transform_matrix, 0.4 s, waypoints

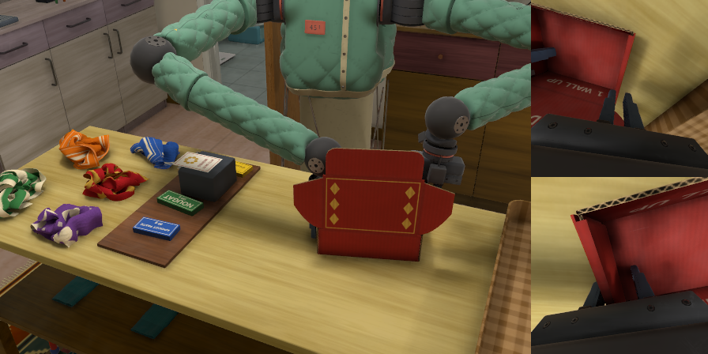R 776 65 14, -1 2 -100, -4 100 2, 40. L 776 287 111, 14 -12 -98, -5 99 -12, 15. Base. Camera 1838 184 825, -83 -20 -52, -21 98 -4
right matrix: -0.999 -0.044 -0.006 0.776 -0.045 0.999 0.018 0.065 0.005 0.018 -1.000 0.014; gripper: 0.040
left matrix: -0.989 -0.047 0.142 0.776 -0.064 0.991 -0.116 0.287 -0.135 -0.123 -0.983 0.111; gripper: 0.015
base: 0.000 0.000 0.000

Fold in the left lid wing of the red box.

right matrix: -0.999 -0.045 -0.001 0.776 -0.045 0.999 0.004 0.067 0.001 0.004 -1.000 0.002; gripper: 0.041
left matrix: -0.991 -0.129 0.027 0.813 -0.130 0.931 -0.340 0.352 0.019 -0.341 -0.940 0.141; gripper: 0.000
base: 0.000 0.000 -0.001
